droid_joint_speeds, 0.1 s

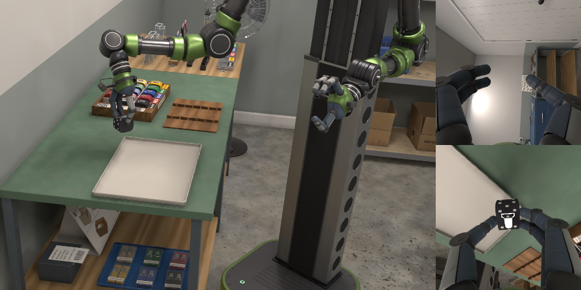R joints 33 18 76 38 -109 74, 510 -428 123, 0 -1 -100, -16 -99 1, 33, tips 0 -26 145, 12 25 146, -12 25 147. L joints 3 -41 136 2 -35 -10, 440 220 349, 98 -6 16, 17 11 -98, 55, tips 0 37 135, 12 -35 135, -12 -36 136. Torso joints 817. Base. Camera 1587 831 845, -70 -56 -44, -65 76 7

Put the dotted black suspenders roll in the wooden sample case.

[0.70, 0.01, -0.02, 0.07, 0.15, 0.17, 0.85, 0.000, 0.000, 0.000, 0.000, 0.000, 0.000, 0.000, 0.000, 0.000, 0.00, 0.00, 0.00, 0.00, 0.00, 0.00, 0.56, 0.000, 0.000, 0.000, 0.000, 0.000, 0.000, 0.000, 0.000, 0.000, 0.000, 0.000, 0.000, 0.00]
